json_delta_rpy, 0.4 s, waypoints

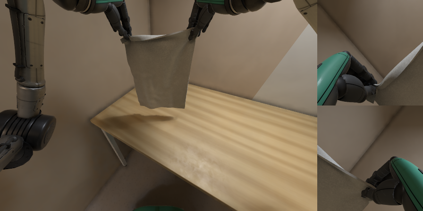R 561 -108 448, 52 19 -83, 79 28 55, 0, tips 17 41 126, 21 54 127, 2 48 124, -13 47 121, -28 49 109. L 564 104 450, 52 -19 -84, -79 28 -55, 0, tips 11 -40 125, 19 -51 126, 3 -51 128, -13 -47 122, -28 -49 109. Base. Head 0 35. Camera 143 0 504, 75 0 -66, 0 -100 0

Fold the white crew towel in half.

{"right": {"position": {"x": -0.2, "y": -0.1, "z": -0.1}, "thumb": {"thumb_x": 4.3, "thumb_y": 47.4, "thumb_z": -28.5}, "index": {"index_x": -3.1, "index_y": -29.1, "index_z": -14.6}, "middle": {"middle_x": 2.6, "middle_y": -10.4, "middle_z": -6.0}}, "left": {"position": {"x": -0.2, "y": 0.0, "z": 0.0}, "thumb": {"thumb_x": 6.1, "thumb_y": -23.5, "thumb_z": -9.0}, "index": {"index_x": 0.8, "index_y": 14.5, "index_z": -5.6}, "middle": {"middle_x": 2.2, "middle_y": 10.1, "middle_z": -5.6}, "ring": {"ring_x": 0.0, "ring_y": -0.8, "ring_z": 0.0}, "little": {"little_x": 0.0, "little_y": -0.7, "little_z": 0.0}}, "base": {"forward": -83.0, "left": 9.3, "turn_left": -12.8}}
